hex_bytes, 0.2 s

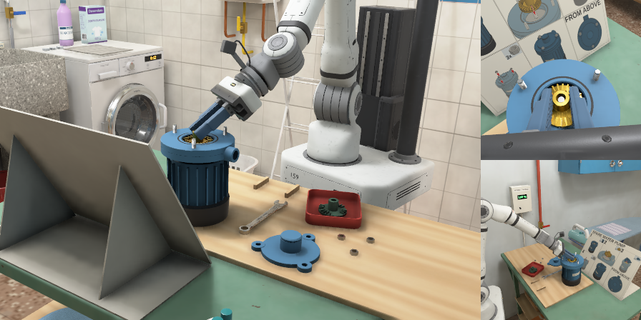R -71 302 965, -72 61 -33, -41 0 91, 20. Base. Camera 493, 1 35 94, 100 -3 0

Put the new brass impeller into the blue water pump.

7F37FF80A80080080086E800800800
